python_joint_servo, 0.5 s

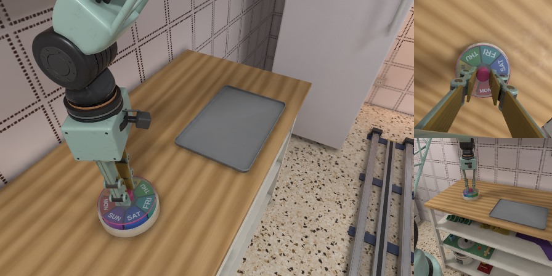R joints -14 47 93 0 41 165, 850 206 87, 0 0 -100, -48 88 0, 31. Torso joints 160. Camera 508 444 611, 34 -64 -69, -88 -48 1
arm.servo_j([-0.245, 0.814, 1.615, 0.004, 0.713, 2.881])
arm.gripper.move(0.031)
torso.move(0.160)

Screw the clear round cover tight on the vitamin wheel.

arm.servo_j([-0.245, 0.814, 1.615, 0.004, 0.712, 2.873])
arm.gripper.move(0.041)
